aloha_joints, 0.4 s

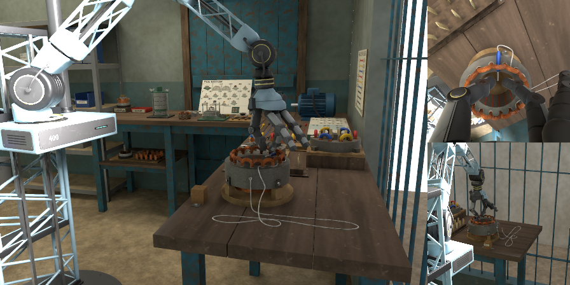R joints -30 40 -14 92 11 46 37, 761 259 150, 7 -2 -100, 90 -43 7, 12, tips 0 -19 176, 30 121 160, 0 17 178, -30 122 159. Torso joints 497. Base. Camera 1075 -780 406, -42 88 -22, 90 43 -3
[-0.520, 0.697, -0.250, 1.600, 0.187, 0.805, 0.648, 0.08, 0.000, -0.019, 0.176, 0.030, 0.121, 0.160, 0.000, 0.017, 0.178, -0.030, 0.122, 0.159, 0.497, 0.000, 0.000, 0.000]

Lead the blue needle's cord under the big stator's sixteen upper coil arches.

[-0.529, 0.712, -0.258, 1.599, 0.177, 0.801, 0.660, 0.08, 0.000, -0.019, 0.176, 0.030, 0.124, 0.157, 0.000, 0.017, 0.178, -0.030, 0.124, 0.157, 0.497, 0.000, 0.000, 0.000]
